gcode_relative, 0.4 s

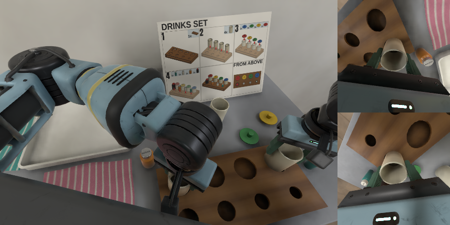R 427 -252 87, -1 0 -100, 17 99 0, 60. L 310 11 90, 1 0 -100, 34 94 1, 59. Base. Head 12 52. Camera 194 16 487, 60 13 -79, 21 -98 0

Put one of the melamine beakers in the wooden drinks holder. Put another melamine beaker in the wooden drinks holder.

T1 G91 G1 X0.0 Y-0.1 Z-10.2 A0.0 B0.0 C0.0 S55.6
T2 G91 G1 X0.1 Y0.7 Z-10.2 A0.0 B0.0 C0.0 S55.3
